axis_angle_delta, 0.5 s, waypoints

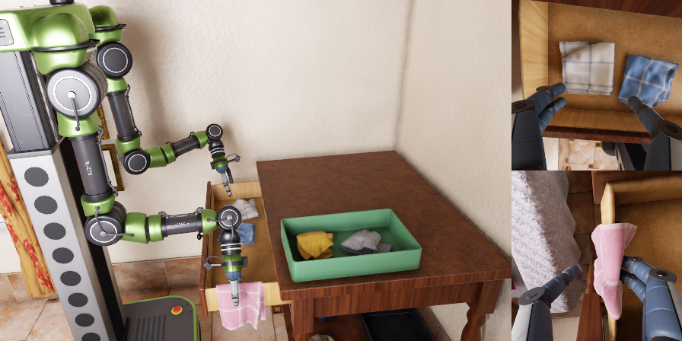R 402 -282 693, 1 1 -100, 9 100 1, 50, tips 0 -34 146, 12 33 147, -12 33 147. L 443 285 762, 21 -2 -98, -8 -100 0, 90, tips 0 54 146, 12 -53 147, -12 -52 147. Base. Camera 363 -1187 1542, 12 89 -43, 99 -16 -5

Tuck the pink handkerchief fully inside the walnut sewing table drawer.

right position: 0.0 -0.2 -0.7; gripper: 5.0; thumb: 0.0 0.0 0.0; index: 0.0 0.0 0.0; middle: 0.0 0.0 0.0
left position: 0.0 0.0 0.0; gripper: 9.0; thumb: 0.0 0.0 0.0; index: 0.0 0.0 0.0; middle: 0.0 0.0 0.0
